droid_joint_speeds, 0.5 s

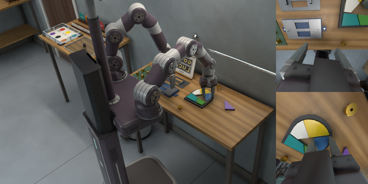R joints -16 57 15 71 -1 37 -48, 528 -58 30, 0 -1 -100, 90 -43 0, 45. L joints -20 12 33 114 0 21 21, 340 86 125, 0 0 -100, 0 -100 0, 94. Torso joints 684. Base. Camera -429 -1226 1226, 32 73 -60, 87 -48 -13

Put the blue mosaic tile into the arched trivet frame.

[0.01, 0.04, -0.01, -0.04, 0.00, 0.01, -0.02, 0.63, 0.00, 0.00, 0.00, 0.00, 0.00, 0.00, 0.00, 0.00, 0.000, 0.000, 0.000, 0.000]
